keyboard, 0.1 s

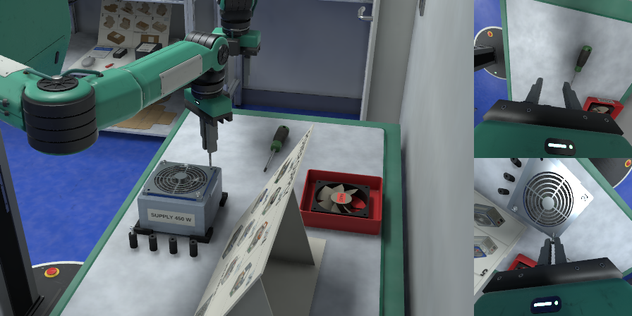R -60 632 1105, 1 100 0, -57 1 82, 8. L -5 596 1366, 0 100 0, 98 0 -22, 42. Base. Camera 795, 0 52 86, 100 0 0

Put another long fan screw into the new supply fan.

R> f1 x8
